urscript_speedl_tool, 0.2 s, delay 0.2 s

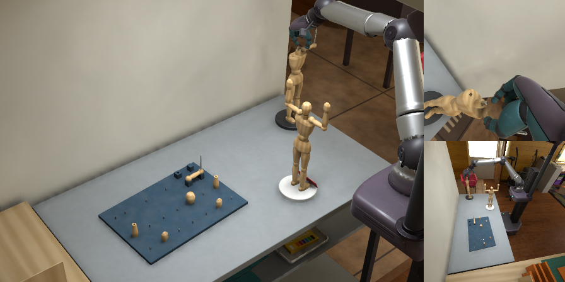R 330 1180 2112, 23 94 25, -76 1 65, 17, tips 15 25 124, 16 69 126, 7 45 67, -10 41 60, -21 39 55. Base. Camera 1517, 0 61 79, 100 0 0

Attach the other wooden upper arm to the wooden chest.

speedl(in_tool([0.231, 0.011, -0.028, 0.03, 0.01, 0.12]), a=5)
rq_move(212)
set_thumb([0.000, 0.000, 0.000])
set_index([0.000, 0.000, 0.000])
set_middle([-0.005, 0.000, 0.005])
set_ring([0.000, 0.000, 0.000])
set_little([-0.002, -0.001, 0.007])
set_base([0.000, 0.000, 0.00])
